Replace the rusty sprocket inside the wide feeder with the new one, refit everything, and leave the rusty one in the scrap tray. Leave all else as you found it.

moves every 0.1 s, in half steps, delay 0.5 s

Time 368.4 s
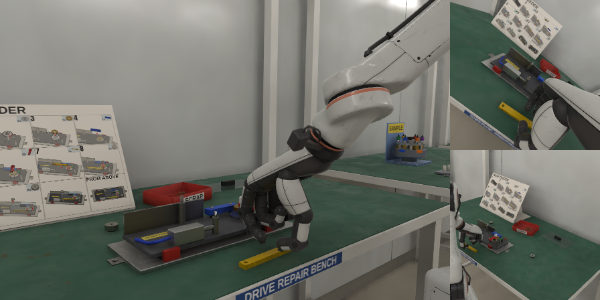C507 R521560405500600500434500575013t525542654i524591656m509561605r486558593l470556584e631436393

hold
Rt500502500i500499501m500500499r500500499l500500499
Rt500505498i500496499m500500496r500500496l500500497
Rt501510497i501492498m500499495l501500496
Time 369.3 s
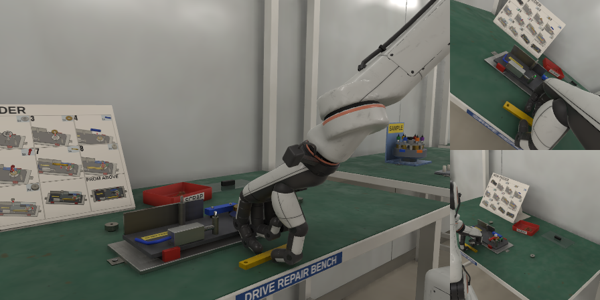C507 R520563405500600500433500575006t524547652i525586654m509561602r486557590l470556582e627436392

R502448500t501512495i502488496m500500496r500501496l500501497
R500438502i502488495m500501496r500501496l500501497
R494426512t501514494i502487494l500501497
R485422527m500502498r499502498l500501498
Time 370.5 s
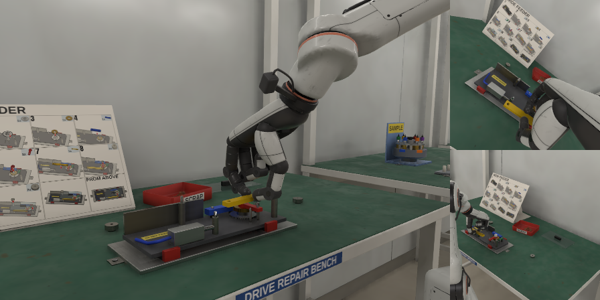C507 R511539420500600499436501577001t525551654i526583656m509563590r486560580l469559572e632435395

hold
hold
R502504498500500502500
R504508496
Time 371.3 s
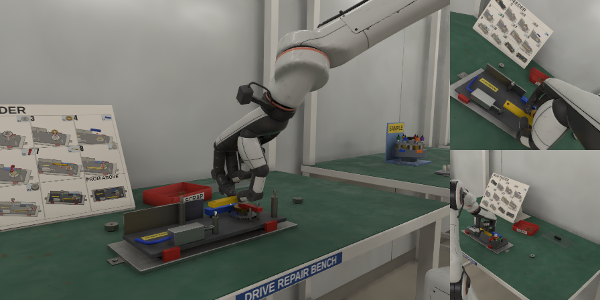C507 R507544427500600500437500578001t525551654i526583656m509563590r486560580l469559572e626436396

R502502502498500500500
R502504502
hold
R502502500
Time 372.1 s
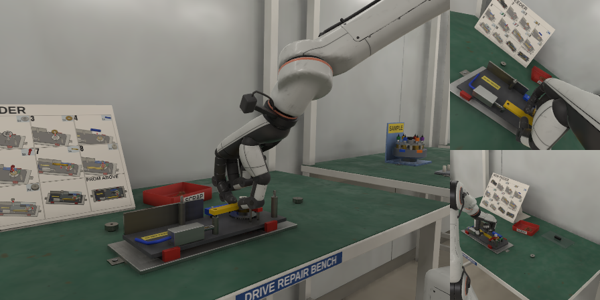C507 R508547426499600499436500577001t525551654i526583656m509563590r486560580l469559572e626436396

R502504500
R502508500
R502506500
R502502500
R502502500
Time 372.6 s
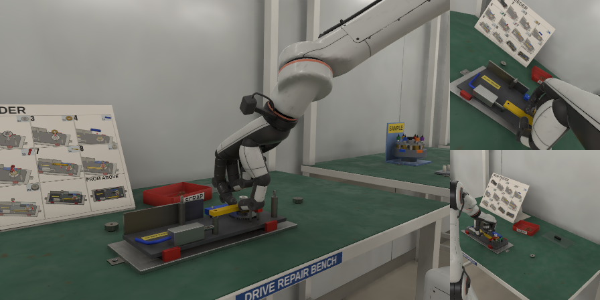C507 R508547426499600499436500577001t525551654i526583656m509563590r486560580l469559572e625436396

hold
hold
hold
Rt500507497i501493497
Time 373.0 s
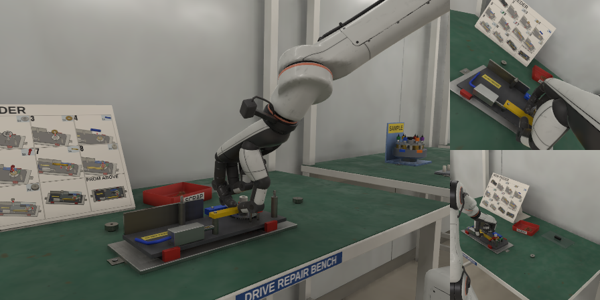C507 R508549426499600499436500577001t525551654i526583656m509563590r486560580l469559572e625437396

Rt499500500i500499500
Rt500499500i500501500
Rt500498500i500502500
Rt501498500i500503500
Rt500497500i499503500
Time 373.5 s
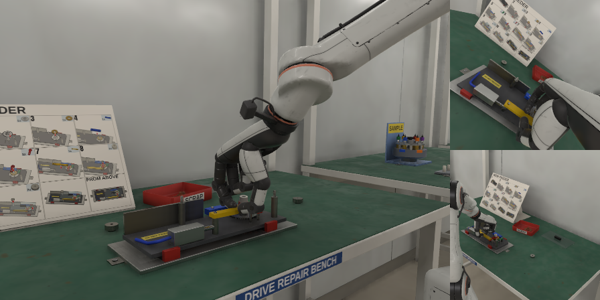C507 R508549426499600499436500577001t525551654i526583656m509563590r486560580l469559572e625437396

Rt500494500i499505500m500499506r500499502l500500503
Rm500499508r500497509l500499505
Rm500500508l502496506
Rm499500509r500499504l501497507
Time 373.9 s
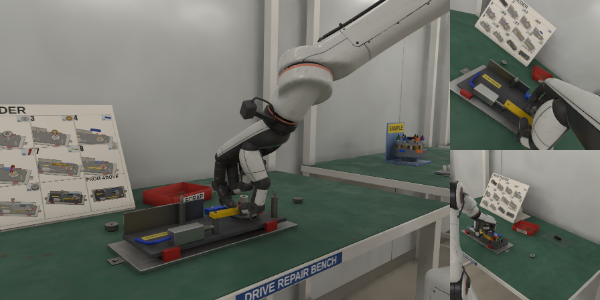C507 R508549426499600499436500577004t525549654i526585656m509563590r486560580l469559572e625437396

R502494502m499500507r500500503l500500504
R502484500m500500503r500500503l500501504
R502472500m500500503r500499504l501500503
R500460500r500500503l501499503
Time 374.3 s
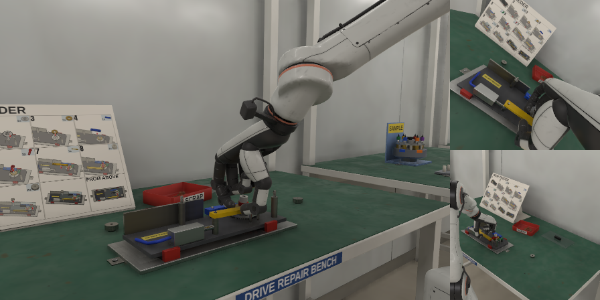C507 R508549426499600499436500577011t525544654i525590656m509562597r486558587l469557577e625437396

R500452500r500500503
R502444500
R502450500r500500501
R502462500
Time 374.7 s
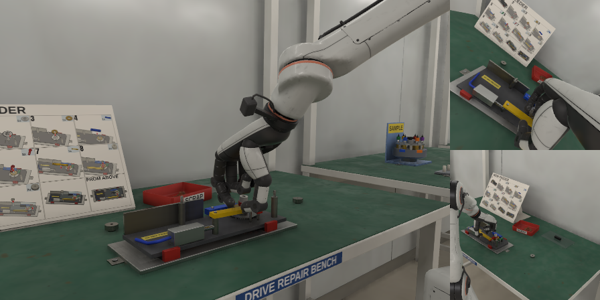C507 R508546426499600499436500577012t525543654i525590656m509562603r486557591l469556583e626436396

R502480500
hold
hold
hold
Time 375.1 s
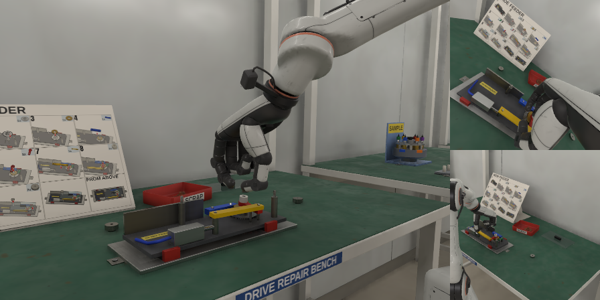C507 R508536426499600499436500577012t525543654i525590656m509562605r486557594l469556585e629436396

Rt500499502i500502503m500500501
Rt500491510i498514514m499501512
Rt499473521i499533522m498518547
Rt500454520i504547517m497557567
Rt500456511i509540506m500576557
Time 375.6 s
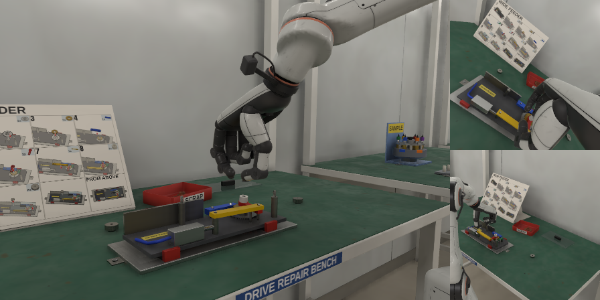C507 R508533426499600499436500577012t525543654i525591656m509562605r486557594l469556585e631435395

Rt497469500i505521499m501561524
Rt497486497i506508498m503533502
Rm502516499
Rm501510500
hold
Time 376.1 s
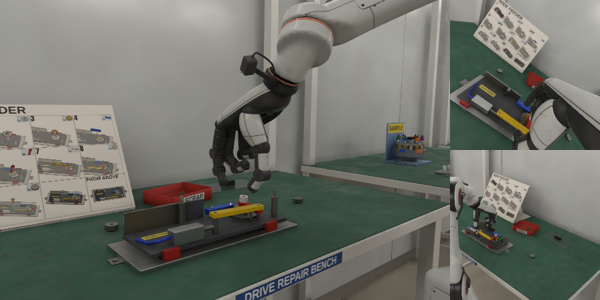C507 R508533426499600499436500577087t524506678i526634679m506595667r486557594l469556585e631435395

R502494502t500510501i500492501m500492500
R502484508t500515501i500486501m500488500
R501480524t500516501i500485501m500488500
R500486554t500514500i500488500m500488500
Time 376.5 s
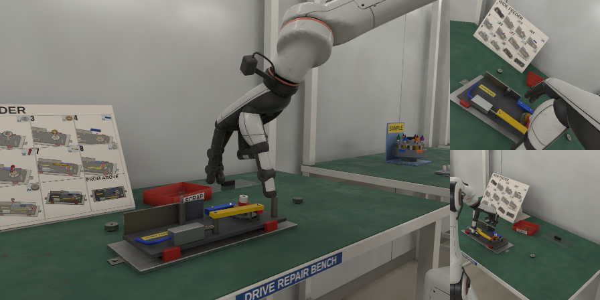C507 R508533426499600499436500577136t522485675i533648677m509646678r486557594l469556585e631435395

R499494582t500514500i500488500m500488500
R499498598t500514500i500489500m500488500
R501498604t500514500i500488500m500488500
R500498606502502502500t500511500i500488500m500488500
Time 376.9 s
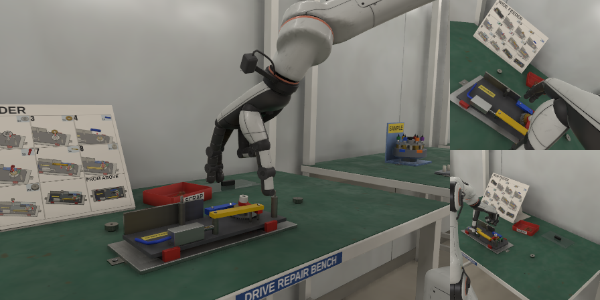C507 R507531428499600499436500577120t522497676i533637678m509639678r486557594l469556585e632435396

R499498604t500510500i500488500m500488500
R499498602t500508500i500488500m500488500
R499496604t500508500i500488500m500488500
R500498606t500508500i500488500m500488500
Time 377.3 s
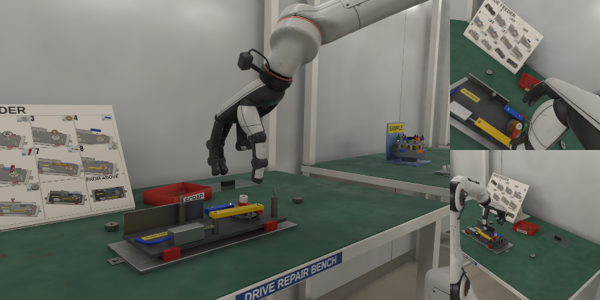C507 R507530443500600499436501577092t522512676i533624678m509626678r486557594l469556585e629436398

R501498606504502500500t500509500i500488500m500488500
R501498604t500509500i500489500m500488500
R499498602t500509500i500494500m500495500
R499498604t500508500i500497500m500495500
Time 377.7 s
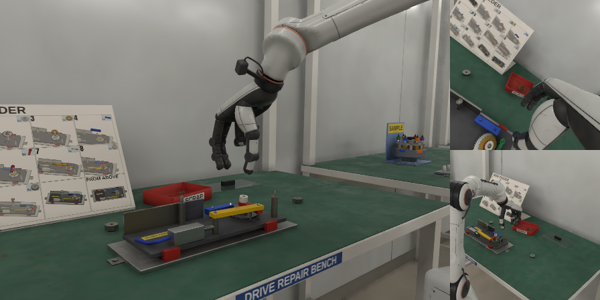C507 R507530469500600498437501577061t522526676i533607678m509609678r486557594l469556585e621438405

R499498604502502502500t500503499i500497499m500497499r500500499l501500499
R499498602t500499500i500499500m500499500r500499500l501500500
R499498604t500501500i500499500m500499500r500500501
R499496604t500510498i500496499m500496499r500501498l500500498
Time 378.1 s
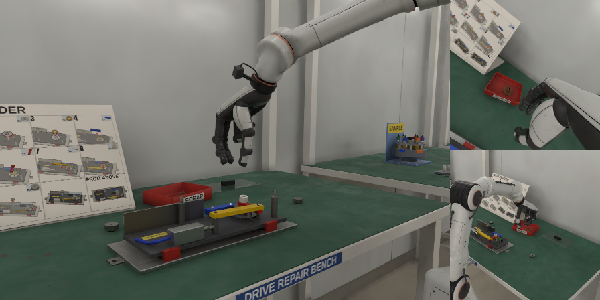C507 R507530492501600499437501578035t522536677i533592678m509594678r486557594l469556585e614442415

R499498602t500502500i500501500m500499500r500501500l500500501
R499502602504502502500l500500501
R499516596i500503501l500500501
R499540578
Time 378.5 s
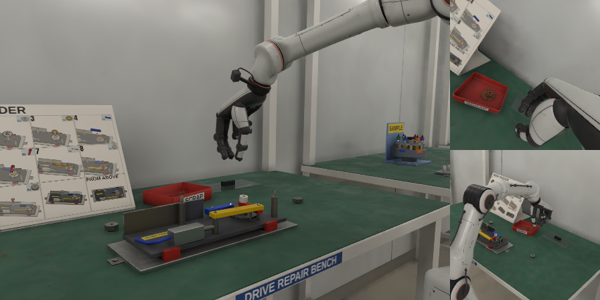C507 R506530516501600499438502578029t522541676i533589678m509591678r486557594l470556584e606450428

R500560554
R501570528
R500566508
R500550498
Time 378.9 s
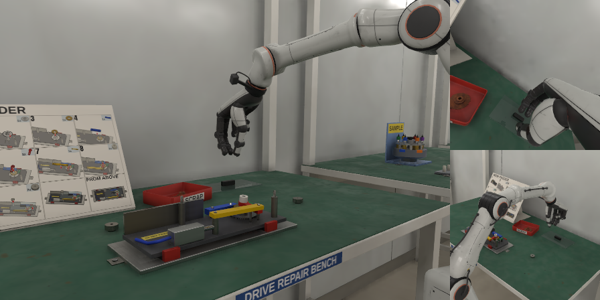C507 R506530536501600499438501578024t522544676i533589678m509590678r486557593l470556585e601459438

R500530498
hold
R502500498
hold
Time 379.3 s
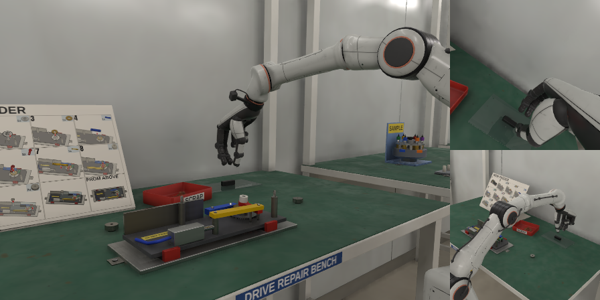C507 R506542549501600499438501579026t521543676i533590678m509590678r486558594l469556585e597469448

hold
hold
hold
R502496498
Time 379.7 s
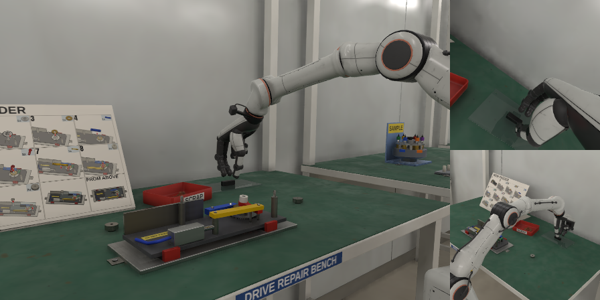C507 R506550549500600500438500579026t521543676i533590678m509590678r486558594l469556585e597470448

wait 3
R496504494
R492512492500502500500
R490520492
R492524494
R496522496
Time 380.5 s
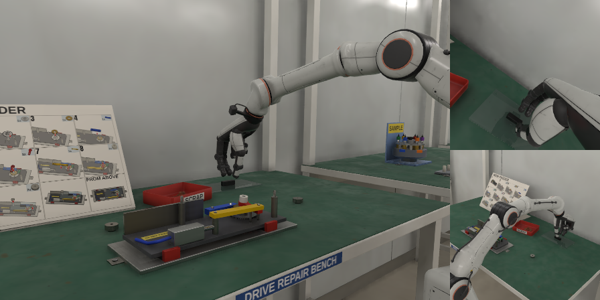C507 R506550549500600500438500579026t521543676i533590678m509590678r486558594l469556585e597470448

R500514498
hold
hold
hold
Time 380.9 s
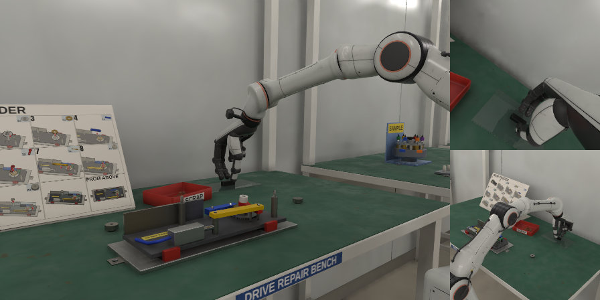C507 R503554548500600500439500579026t521543676i533590678m509590678r486558594l469556585e595471448

Rt500504500i500494500m500495500
hold
Rt500504500i500494499m500495500
Rt500504500i500494499m500495500
Ri500495500m500495500
Rt500504500m500495500
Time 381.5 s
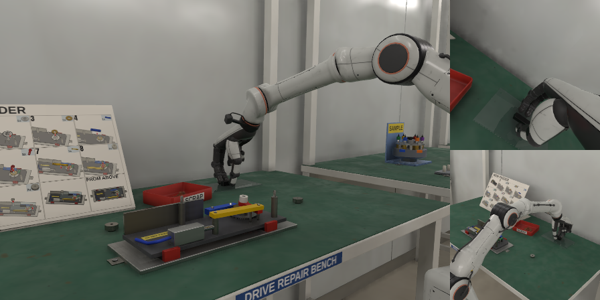C507 R503556548500600500439500579026t521543676i533590678m509590678r486558594l469556585e595472448

Rt500501500i500501500m500495500
Rt500505499i499497499m500498499
Rt501515495i499492497m500494496r500500496l501500497
Rt502525491i498488496m499490494l501501496
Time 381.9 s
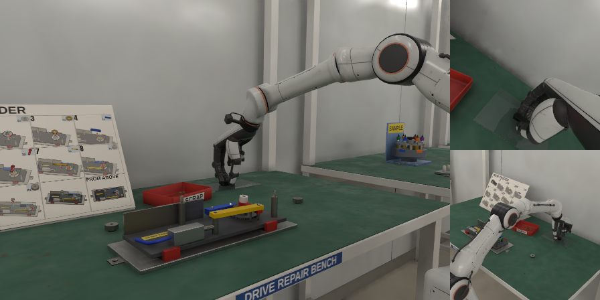C507 R503556548500600500439500579016t522547676i533583678m509584678r486558594l469556585e595472448

Rt503526490i498488495m499488494r500500496
R502492498i497487495m499488494r500500496l501501496
R502482500t502525491r500500496
R502468500r500501496l501501497
R502454500r500501496l500501497
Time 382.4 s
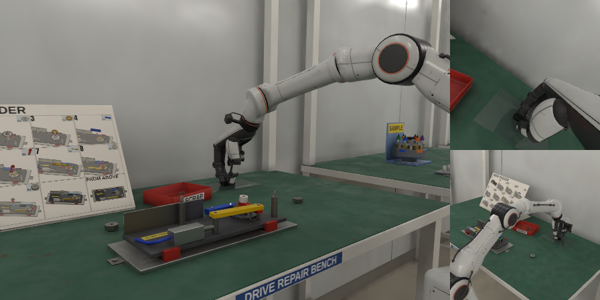C507 R503556548500600500439500579009t522550676i534580678m509580678r486557592l470556583e595472448

R502442498
R502432496r499501496l500501497
R502428494
R501426480r499501497l500501497
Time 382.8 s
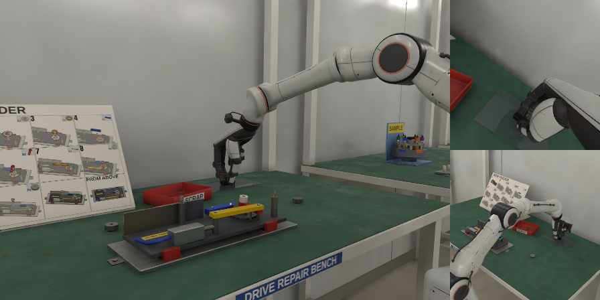C507 R503554548500600500439500579008t522551676i533580678m509580677r486557587l470557578e595471448

R502430454
R504442426t503525491r500502498
R503468408
R503490400
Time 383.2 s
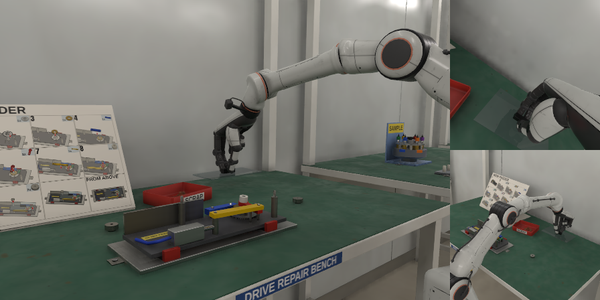C507 R503542547500600500439500579008t522551676i533580678m509580677r486559582l469558575e596469446

R503498396
R503498396
R503498396
R503498398498498498500
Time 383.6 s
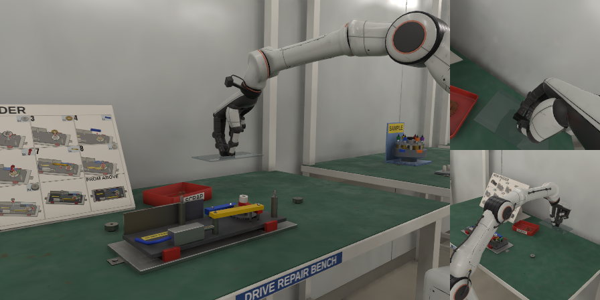C507 R503529535500600501439499579008t522551676i533580678m509580677r486560580l469559573e601457436

R503498396
R505498396
R503498396
R503498396
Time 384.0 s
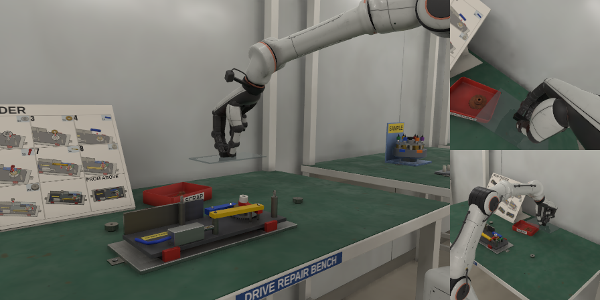C507 R503528513499600501439499579008t522551676i533580678m509580677r486560580l469559572e608447422

R503498396
R503498396
R502498394498498498500
R502500394
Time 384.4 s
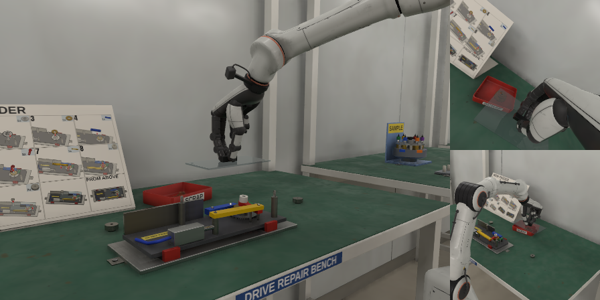C507 R503528493499600501439499579008t522551676i533580678m509580677r486560580l469559572e613442414

R503498396
R503500402496498500500
R501504410
R502512432498498498500
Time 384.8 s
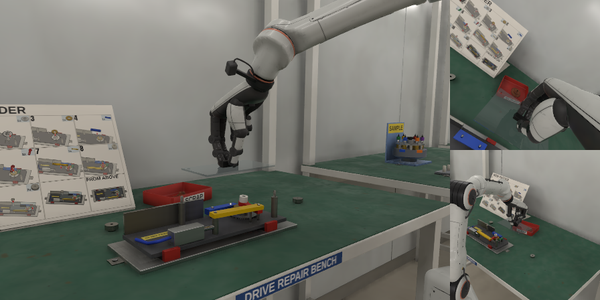C507 R503528467500600502439499579008t522551676i533580678m509580677r486560580l469559572e621438403

R501518462
R502518488
hold
hold
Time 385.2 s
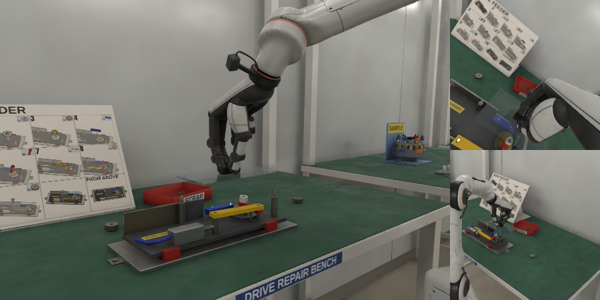C507 R503528447499600501438498578008t522551676i533580678m509580677r486560580l469559572e625437399

R502498500
hold
R502502500
R500506500
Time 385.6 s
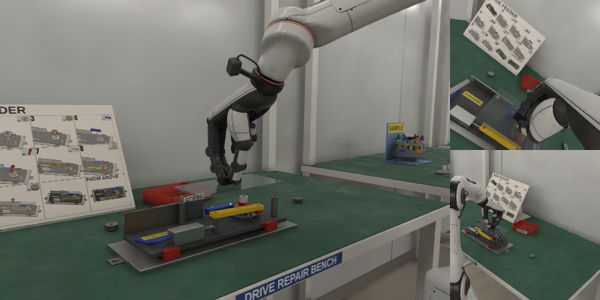C507 R503532438500600501437499578008t522551676i533580678m509580677r486560580l469559572e625436397

R500510500
R502510500498500502500
R502508500
R502504502
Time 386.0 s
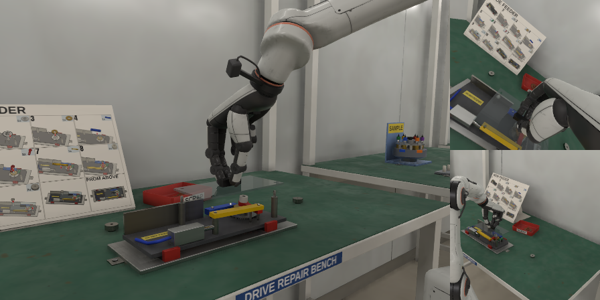C507 R503532438500600500437500578008t522551676i533580678m509580677r486560580l469559572e625436397

R502504502
hold
R502502500
R502502500
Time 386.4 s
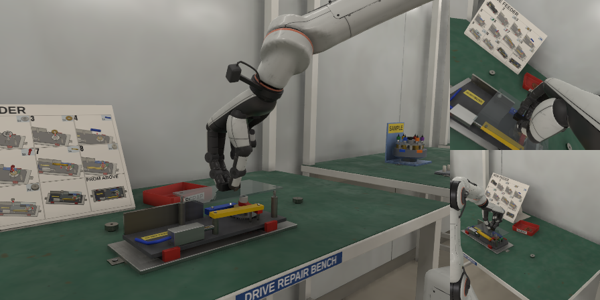C507 R503535438499600499437500578008t522551676i533580678m509580677r486560580l469559572e624437398

R502502500
R502500500
hold
hold
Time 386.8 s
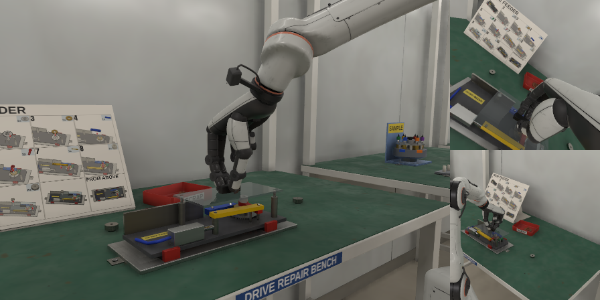C507 R503536438499600500437500578008t522551676i533580678m509580677r486560580l469559572e624437398

hold
hold
hold
hold
R502498502
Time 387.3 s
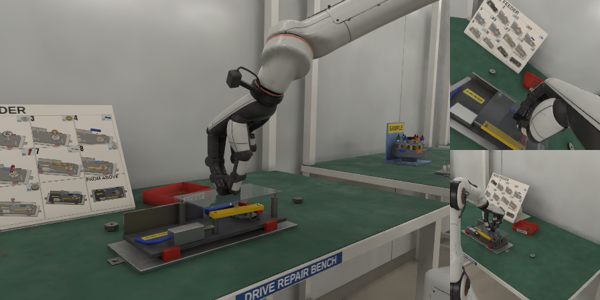C507 R503537438499600500437500578008t522551676i533580678m509580677r486560580l469559572e624437398

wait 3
R502504500
R502510500
R502510500
R502506500
hold
hold
Rt501513496i499493498m499494498
Rt500499500i500499500m500499500
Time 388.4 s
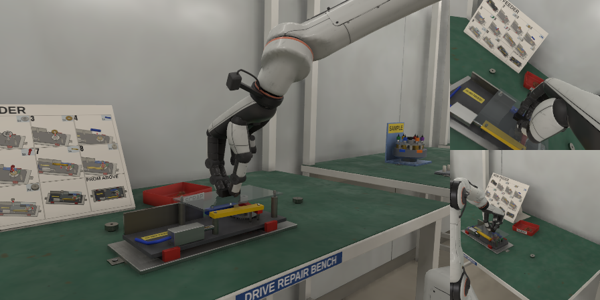C507 R503538438499600499437500578008t522551676i533580678m509580677r486560580l469559572e623437398

Ri500501500m500501500
Rt500499500i500502500m500502500
Rt500499500i500503500m500502500
Rt500498500i500503500m500503500
Rt500493500i500509500m500507500r500500504l501498503
Rt500492500i500510500m500507500r500498505l501496505
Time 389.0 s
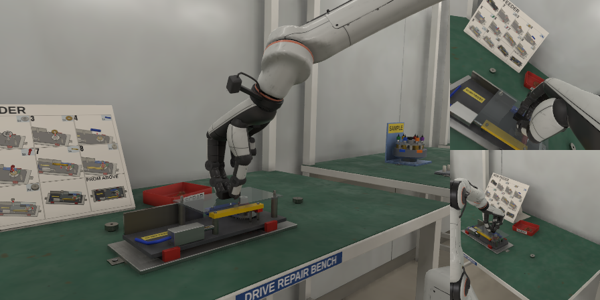C507 R503539438499600500437500578011t522549676i533581678m509581678r486560580l469559572e623437398

Rt500491500i500509500r500496506l500499506
Rt500494501i500505500r500498508l500499504
R502494500t500496501m500502500
R502484500t500499500i500502500m500501500r500500507l501499506
R498468500500498500500t501510498i500497499m500496499r500500502l501499504
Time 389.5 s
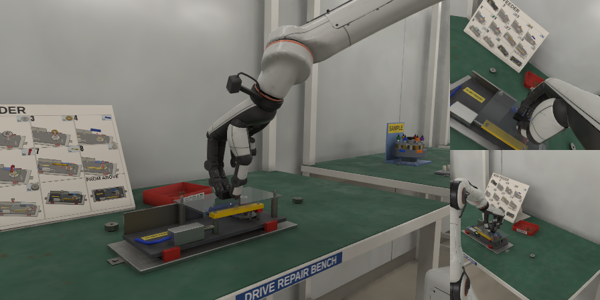C507 R503539438499600499437500578020t522545676i533587678m509587677r486560582l469558574e623437398

R492456500500496500500t501520495i499491498m500491497r500501497l501501500
R470460501500490500500t500502501i500497501m500501501r500500501l501500502
R436474502500478500500t499494502i501503501m500504501
R412490505500470500500t500500501i500501500m500501500r500500501l500500501
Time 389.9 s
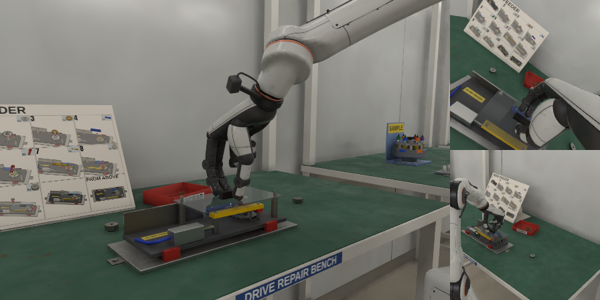C507 R503538438499600499437500578033t521538677i533594678m509590677r486557590l469556579e624437398

R404496505500468500500t500497500i501500500m500502500r500500501l500500501
R402496505500466502500
R402498505500466504500t499495501i500500501m500503501
R402498507500468504500m500501501
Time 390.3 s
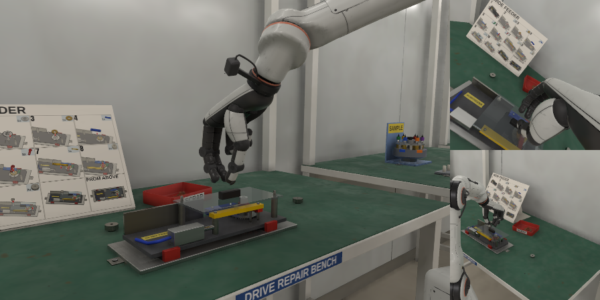C507 R497530438499600500432500574018t522549675i533589677m509587677r486557592l470556583e620438399

R402498505500468504500
R402502505500468506500
R406512505500468506500
R422532505498474504500
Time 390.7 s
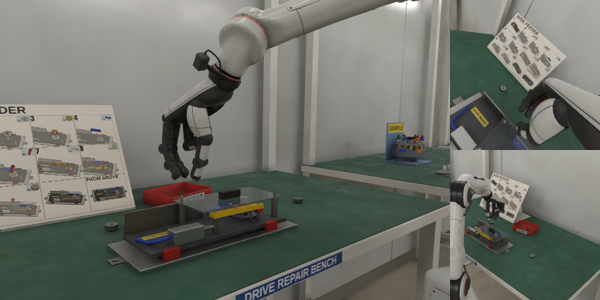C507 R476530439502600500416501554025t522544676i534590678m509590677r486557594l470556585e602445404

R444558504498482504500
R468570501500490506500
R488570500
R500556500498500504500
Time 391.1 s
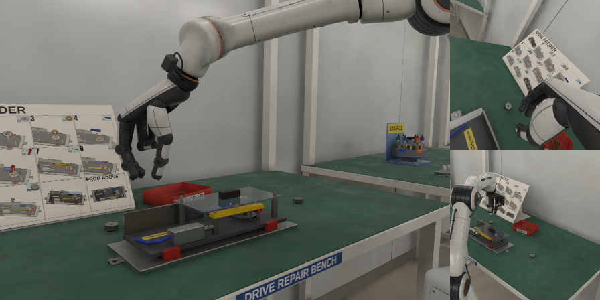C507 R454531441502600501405501532027t521542677i533590678m509590678r486557594l470555585e584459410

R502540500
R502522500
hold
hold
